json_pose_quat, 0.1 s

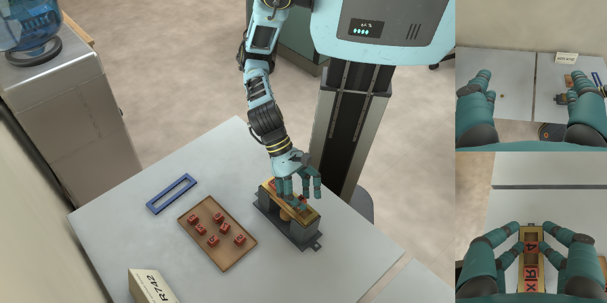R 371 -108 159, 39 52 -76, 80 -60 0, 32, tips 19 -24 131, 19 24 131, -19 18 132, -19 -18 132. L 449 159 555, 66 -44 -61, -54 -84 1, 112, tips 19 66 131, 19 -66 131, -19 -66 131, -19 66 131. Base. Camera 863 -133 882, -63 -20 -75, -25 97 -6
{"right": {"position": [0.371, -0.108, 0.159], "rotation": [0.155, -0.837, -0.421, -0.312], "gripper": 0.032, "thumb": [0.019, -0.024, 0.131], "index": [0.019, 0.024, 0.131], "middle": [-0.019, 0.018, 0.132], "ring": [-0.019, -0.018, 0.132]}, "left": {"position": [0.449, 0.159, 0.555], "rotation": [0.131, 0.860, -0.251, 0.424], "gripper": 0.112, "thumb": [0.019, 0.066, 0.131], "index": [0.019, -0.066, 0.131], "middle": [-0.019, -0.066, 0.131], "ring": [-0.019, 0.066, 0.131]}, "base": [0.000, 0.000, 0.000]}

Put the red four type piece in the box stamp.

{"right": {"position": [0.370, -0.108, 0.146], "rotation": [0.156, -0.837, -0.421, -0.311], "middle": [-0.019, 0.011, 0.130], "ring": [-0.019, -0.010, 0.130]}, "base": [0.000, 0.000, 0.001]}
